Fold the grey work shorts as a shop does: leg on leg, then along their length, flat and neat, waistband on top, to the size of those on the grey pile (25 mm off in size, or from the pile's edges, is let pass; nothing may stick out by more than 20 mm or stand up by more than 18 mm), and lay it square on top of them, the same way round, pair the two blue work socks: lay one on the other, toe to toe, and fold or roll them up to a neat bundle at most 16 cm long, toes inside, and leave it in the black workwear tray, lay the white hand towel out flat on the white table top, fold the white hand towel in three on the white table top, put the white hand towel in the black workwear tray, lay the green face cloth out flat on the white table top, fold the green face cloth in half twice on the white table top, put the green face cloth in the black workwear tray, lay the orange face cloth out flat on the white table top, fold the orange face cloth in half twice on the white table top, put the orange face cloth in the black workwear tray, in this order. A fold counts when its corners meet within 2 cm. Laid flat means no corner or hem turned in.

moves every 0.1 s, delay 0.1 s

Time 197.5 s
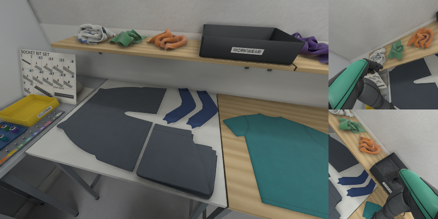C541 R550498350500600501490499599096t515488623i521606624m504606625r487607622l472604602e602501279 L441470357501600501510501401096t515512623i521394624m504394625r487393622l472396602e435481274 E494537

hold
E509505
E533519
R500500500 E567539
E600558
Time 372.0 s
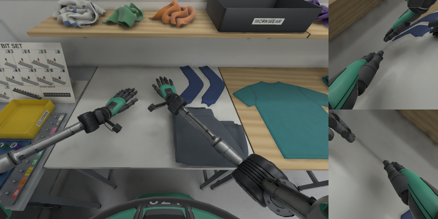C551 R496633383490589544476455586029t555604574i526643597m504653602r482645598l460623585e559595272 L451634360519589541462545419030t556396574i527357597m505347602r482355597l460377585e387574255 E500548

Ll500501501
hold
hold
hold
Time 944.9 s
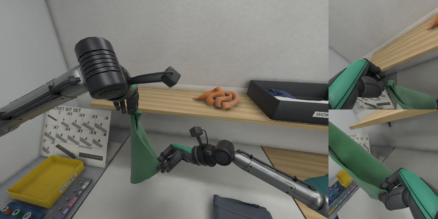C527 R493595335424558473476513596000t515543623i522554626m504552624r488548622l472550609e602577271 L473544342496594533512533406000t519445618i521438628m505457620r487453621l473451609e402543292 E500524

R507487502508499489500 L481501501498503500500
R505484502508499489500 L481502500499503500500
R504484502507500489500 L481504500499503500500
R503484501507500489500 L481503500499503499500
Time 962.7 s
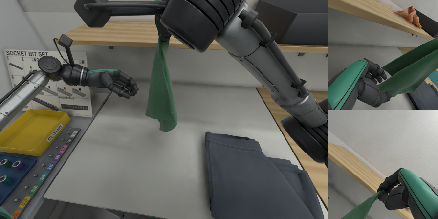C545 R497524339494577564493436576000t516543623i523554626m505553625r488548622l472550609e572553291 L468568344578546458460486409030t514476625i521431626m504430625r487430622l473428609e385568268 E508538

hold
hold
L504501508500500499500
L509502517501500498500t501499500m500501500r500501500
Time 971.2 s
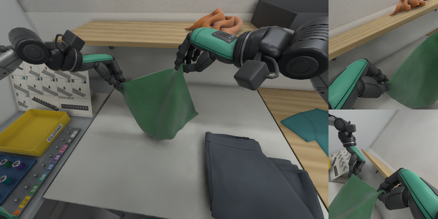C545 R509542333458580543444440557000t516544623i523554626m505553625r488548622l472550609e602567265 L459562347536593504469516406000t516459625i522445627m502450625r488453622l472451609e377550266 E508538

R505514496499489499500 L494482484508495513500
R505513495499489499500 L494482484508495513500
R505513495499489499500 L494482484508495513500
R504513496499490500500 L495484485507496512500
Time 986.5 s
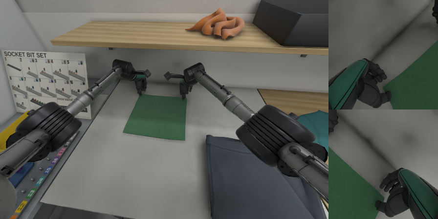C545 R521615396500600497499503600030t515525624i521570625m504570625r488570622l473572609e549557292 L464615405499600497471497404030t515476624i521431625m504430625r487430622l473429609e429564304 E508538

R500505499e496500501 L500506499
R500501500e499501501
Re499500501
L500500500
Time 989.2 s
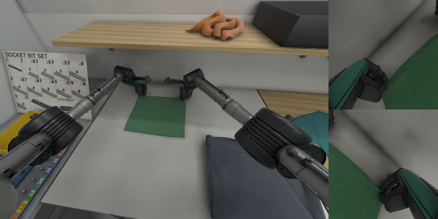C544 R521620394500600497500503600000t517546620i520561624m504559623r488560622l472562609e550559292 L464620404499600498471498404000t517451618i522441624m504439623r487440622l472438609e428566303 E508538

Rt503523487i499481493m500492497r500497500l500497500 L498505496t502482490m501509497r500503500l500503500
R501506496t503524487i499480493m500492497r500497500l500497500 Lt502481490i498518493m501509497r500503500l500503500
Rm500492497 Lt502480489i497518493m501510497
Rm500492497 Lr500502500l500502500
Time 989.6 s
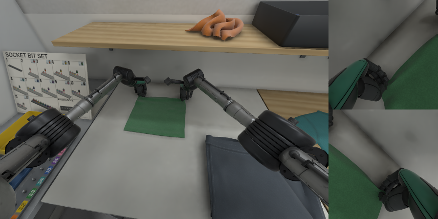C544 R521620394499600498500502600000t516546620i520561625m504557624r488556622l472558609e552561292 L464620403500600498471498404000t518450619i522442624m504440624r487443622l472441609e427567302 E508538

R501506498t503525486i500479492m500491497r500498500l500498500 Lt503479488i499519492m500511496r500502500l500502500
Rt503526485i500478491m501490496 L498506499i500520492r500502500l500502500
R501506499 Lm500511495
Rr500499500l500499500 Lt504478487r500501500
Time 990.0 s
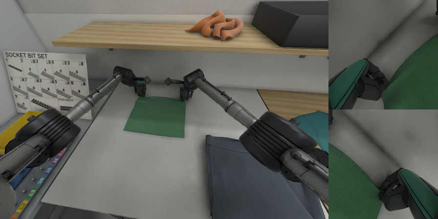C544 R521620393499600498500502600000t517546621i522560625m504556624r488554622l472556609e553561291 L464620403500600498471498404000t516450619i519442625m503441625r487446622l472444609e426567302 E508538

Rt502527485 Li499521491r500501500l500501500
Rr500499500 L500506499m501508497r500502500
Rl500499500 Lt502478487l500501500
Ll500501500
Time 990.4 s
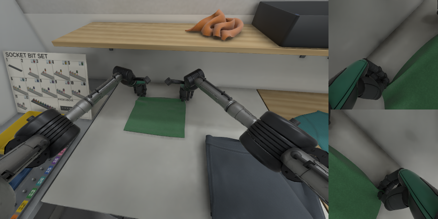C544 R522620393500600497500503600000t519546621i525559625m505555624r488553622l472555609e553561292 L463620403499600498471498404000t517448618i525446625m503446623r487447622l472445609e426567302 E508538

R499505499 L500504499m501507497r500501500l500502500
R498500498501499500500 L500499498501500500500
R497494497504499499500m500491496 L500493497503500499500
R498488497505500499500i495478491 L499486497504500498500t503480488m501507497
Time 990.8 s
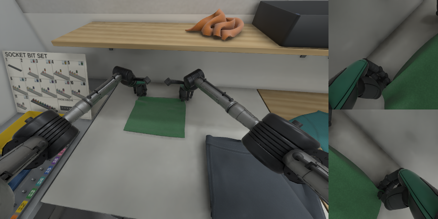C545 R521619392500600499499501600000t519546621i525560625m505555624r488552622l472554609e554562290 L463620402499600499471499404000t517446618i526446624m504446624r487449622l472447609e425568301 E508538

R498484496505500500500r500499500 L499483496504500498500
R498483491505499500500 L499481493505500499500t503481488r500501500
R499482487506500500500t500527484l500499500 L499481489506500498500i494517492m501508496
R499480487507500501500m500493497r500499500 L499480486507500498500
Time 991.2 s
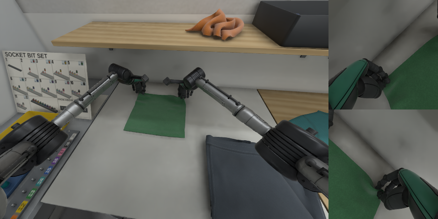C545 R521612390501600508499492600000t521546621i530557625m504552623r488552622l472554609e562565288 L463612400502600507471507404000t517445618i526447624m504446624r487449622l472447609e419569298 E508538

R498481487506500501500i489481492 L498481486506500498500
R499488491503500500500 L499488492i499522490
Rt501527484i492479491m501494497l500499500
Ri500475489
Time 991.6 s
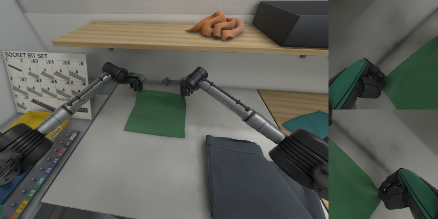C545 R520606386500599515499485599000t518548621i518561626m503551623r488551622l472553609e570568285 L462606396504599514472514405000t515445618i521443626m503446624r487450622l472447609e411571293 E508538

L500501500
Lt504481488
hold
R499499500
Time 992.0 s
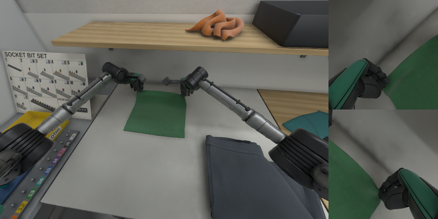C545 R520606386500599515499485599000t518548621i518561626m503551623r488551622l472552609e570568285 L462606396504599513471514405000t515445618i522444625m503446624r487450622l472447609e411571293 E508538

L499500500
Ll500501500
hold
L500499500501500500500
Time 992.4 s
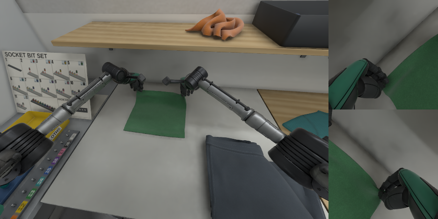C545 R520606386500599515499485599000t518548621i518561626m503551623r488551622l472552609e570568285 L462606396504599513471514405000t515445618i522444625m503446624r487450622l472448609e411571293 E508538

hold
R499496496501500500500 L499495496
R499490490503500500500 L499488491502500499500
R499485486503500500500 L498482487504500499500
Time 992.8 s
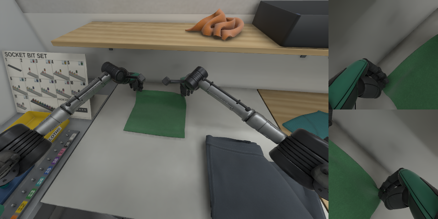C545 R520605385500599516499484599000t518548621i518561626m503551623r488551622l472552609e571568285 L462604395504599515471515405000t515445618i522444625m503446624r487450622l472448609e410571292 E508538

R498484485503500500500 L497480485504500499500
R497484485504500500500 L497480485503500499500
R498485485503500500500e513500496 L497480486503501498500
R498485486503500500500 L498483486503501499500
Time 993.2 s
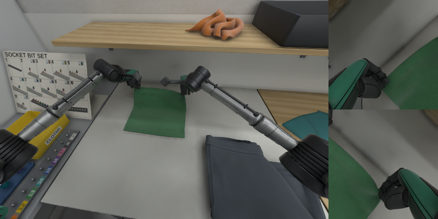C545 R519598379500598522499478598000t518548621i518561626m503551623r488551622l472552609e576570282 L461596389506598521472521407000t515445618i522444625m503446624r487450622l472448609e404571288 E508538

R498487485502500500500 L498486485502500499500
R498488484502500500500 L497487485502500499500
R497489484502500500500 L497488484502500499500e486493491
R497488484502500500500 L497488484502500499500
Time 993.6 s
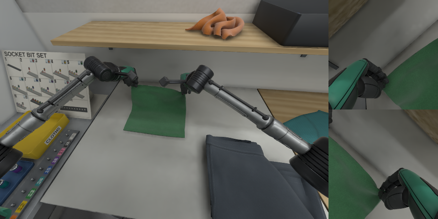C545 R518592372500597525500475597000t518548621i518561626m503551623r488551622l472552609e580570280 L460589382508597525472526408000t515445618i522444625m503446624r487450622l472448609e398569284 E508538

R497488484502500500500 L497488484
R498493483502500500500 L497493483502500499500
R498502481502500500500 L496501480503500499500
R497507480503500500500 L496508478502500499500
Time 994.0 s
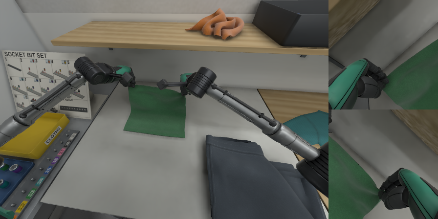C545 R517588365500596529500471596000t518548621i518561626m503551623r488551622l472552609e583571278 L458586375509596528472529408000t515445618i522444625m503446624r487450622l472448609e392567279 E508538

R497508479503500500500 L496509477502500499500
R496508479502500500500e508506490 L496509477503500499500
R497509479502500500500e508505490 L497509477503500499500
R497510481503500500500e507507490 L497511479502500500500
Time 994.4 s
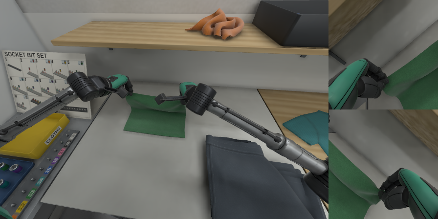C545 R515592356500594533500467594000t518548621i518561626m503551623r488551622l472552609e587574273 L457590365510594532473534410000t515445618i522444625m503446624r487450622l472448609e385565270 E508538

R497513483502500500500 L497514481502500500500
R498513485502500500500 L497515483502500499500
R498514485502500500500 L497516483502500499500
R498514484502500500500 L497516482
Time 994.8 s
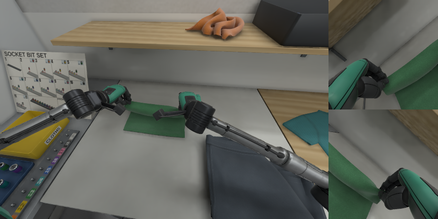C545 R514597349500593537500463593000t518548621i518561626m503552623r488551622l472552609e589577269 L455595357511593536473537411000t515445618i522444625m503446624r487450622l472448609e379562263 E508538

R498514484502499500500 L497516482502500499500
R498514486502500500500 L498516484
R499514489502500500500 L499516486501501500500
R499514490 L498516488501500500500
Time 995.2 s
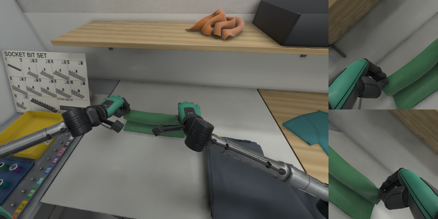C545 R513604343500592539500461592000t518548621i518561626m503551623r488551622l472552609e590581264 L454603350512592538474540412000t515445618i522444625m503446624r487450622l472448609e376560257 E508538

R499514490501500500500 L498516489
R499511492 L499512491501500500500
hold
L500501499
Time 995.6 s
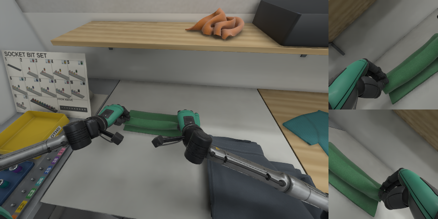C545 R513609339500591541499459591000t518548621i518561626m503551623r488551622l472552609e591583260 L454608346512591540473541413000t515445618i522444625m503446624r487450622l472448609e375560253 E508538

hold
R500500500
hold
R500499501 L500499501
R501493509e500494507 L501493509499500500500
R502487516499500500500 L503487518
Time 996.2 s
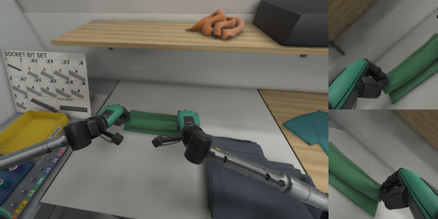C545 R513608340500591540499460591000t518548621i518561626m503551623r488551622l472552609e591583260 L454608347512591539473541413000t515445618i522444625m503446624r487450622l472448609e375560253 E508538

R502485520 L504484521498500500500
R502485520499500500500 L503485521
R503484520499500500500 L503484521499500501500
R502485519498500500500 L504484520498500501500
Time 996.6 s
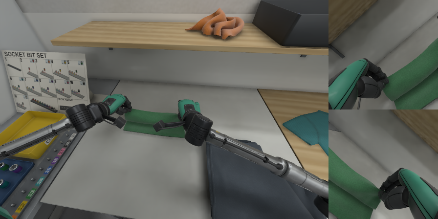C545 R514602348500592539499461592000t518548621i518561626m503551623r488551622l472552609e590580265 L455602356512592537473539412000t515445618i522444625m503446624r487450622l472448609e378563259 E508538

R502486518498500500500 L504484519498500500500
R503488516498500500500 L503486518498500500500
R502488515498500500500 L503487517498500501500
R502488515498500500500 L503487517498500501500
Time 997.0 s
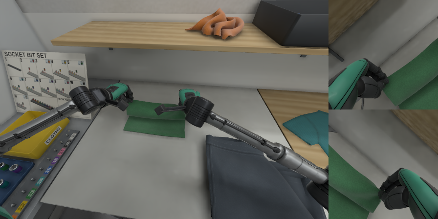C545 R515596356500593536499464593000t518548621i518561626m503551623r488551622l472552609e588577270 L457595364511594534473535410000t515445618i522444625m503446624r487450622l472448609e382566266 E508538

R503488516498501500500e496490511 L502488517498500501500
R502490513 L502490514
R500501500502500500500 L500500501502500499500
R498511487504500500500 L497512487505500499500
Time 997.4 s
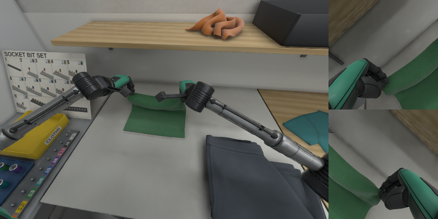C545 R516592361500594534500466594000t518548621i518561626m503551623r488551622l472552609e586573274 L458591370510594532473533410000t515445618i522444625m503446624r487450622l472448609e387567272 E508538

R498516480506500500500 L496517479506500498500
R497516480506500500500 L497517478505500498500e488496479
R498517483505500500500 L498519483505500498500e491498482
R498518488505500500500 L499519488505500499500
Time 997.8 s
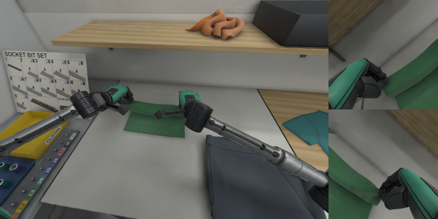C545 R515599354500591541500459591000t518548621i518561626m503552623r488551622l472552609e588578269 L456598362512591539474541413000t515445618i522444625m503446624r487450622l472448609e382567265 E508538

R499519490505500500500 L498520489504500499500
R499518490505500500500 L498519489504500498500
R498518489504500500500 L498518489504500498500
R498516489504500500500e502505491 L499518489504500499500
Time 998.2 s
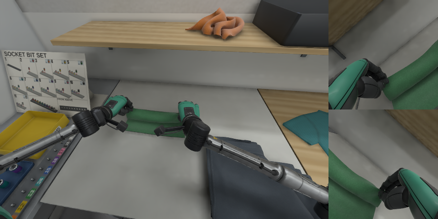C545 R514607350500588548500452588000t518548621i518561626m503552623r488551622l472552609e589582263 L456607357514588545475547416000t515445618i522444625m503446624r487450622l472448609e380568257 E508538

R499510493 L499511493
R500504498
hold
hold
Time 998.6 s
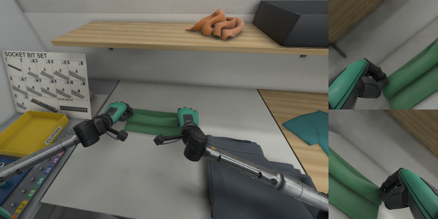C545 R514611348500586550500450586000t518548621i518561626m503552623r488551622l472552609e590584261 L455611355515587547475550417000t515445618i522444625m503446624r487450622l472448609e381571253 E508538

L500500500
hold
L501500501
hold
hold
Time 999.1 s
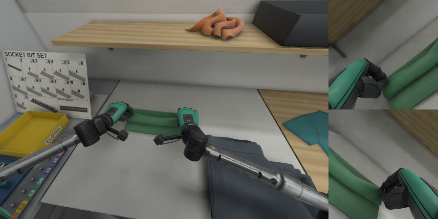C545 R514611348500587550500450587000t518548621i518561626m503552623r488551622l472552609e590584261 L456611356515587547475550417000t515445618i522444625m503446624r487450622l472448609e381571253 E508538

hold
R501498500t501523487i502477490m501495497l500501500 L500498500t504484491i497519492m501507497r500499500l500499500
R501497500t499510496i502484495m501500500r500503500l500504500 L499496500t502497499i498511496m501503499r500496500l500496500
R501496499t496489502i500499498m501510501r500508500l500511500 L499496499t500518505i498497499m501493500r500489500l500488500
R500496498t494487504i497497499m500507502l499507500 L500496498t499519506i496496500m500497500r500493500l500494500
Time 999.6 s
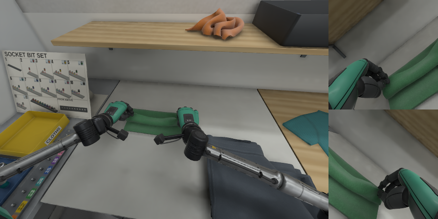C545 R514610348500587550500450587000t521548621i525561626m504552623r488551622l472553609e590584261 L455610356515587547475550417000t516445618i525447625m504446625r487449622l472447609e381571253 E508538

R500496498t494480503i498502498m500513502r500508499l499510500 L500496497t500528507i499493500m500490501r500492500l500492500
R500497497t496486503i499501500m500506502r500505500l500504500 L499497496t499525506i499497500m500495501r500498500l501498500
R499498492498500500500t499490500i499508500m500508500r500509500l501508500 L499498492498500501500t500521502i499491500m501490500r500493500l500492500
R498499486495499500500t501499500i500503500m500501500r500504500l501502500 L498499487496500502500t500503500i499495500m501495500r500497500l500497500
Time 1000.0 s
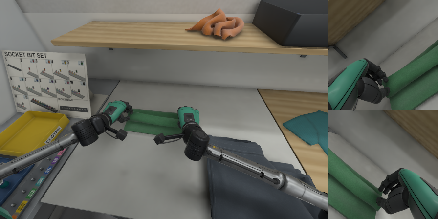C545 R514609347500587550500450587017t514530624i521562625m504563625r488561621l471564610e590584261 L455609355515587547475550417015t515469625i522439625m504438625r487439622l472437609e380570253 E508538

R498499484494499500500t501496500i500507500m500505500r500507500l501506500 L497500484495500502500t500502499i499490500m501490500r500493500l500492500
R499499484494500500500 L497500483495500501500i499492500m500492500r500494500
R500498486494500500500 L497497486494500502500i499493500m500493500
R499496487493500500500i500501500 L498496488493500502500
